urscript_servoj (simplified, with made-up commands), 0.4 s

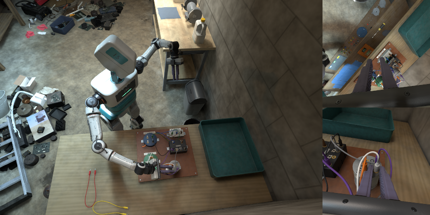R joints 78 38 -82 55 -56 37 129, 748 -195 121, 60 60 -52, 71 -71 0, 17. L joints 76 102 -38 119 -58 87 122, 353 365 320, 45 -36 -82, 89 18 41, 20. Torso joints 376. Base. Camera 790 -489 1411, -28 44 -86, 79 62 6
right: servoj([1.3544, 0.6650, -1.4356, 0.9612, -0.9801, 0.6465, 2.2430])
right: rq_move(221)
left: servoj([1.3288, 1.7867, -0.6641, 2.0726, -1.0109, 1.5189, 2.1295])
left: rq_move(215)
set_torso([0.376])
set_base([0.000, 0.000, 0.0000])

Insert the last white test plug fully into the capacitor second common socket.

right: servoj([1.3625, 0.6770, -1.4429, 0.9676, -0.9835, 0.6610, 2.2536])
left: servoj([1.3287, 1.7872, -0.6647, 2.0731, -1.0109, 1.5180, 2.1293])
set_base([0.000, 0.000, -0.0001])
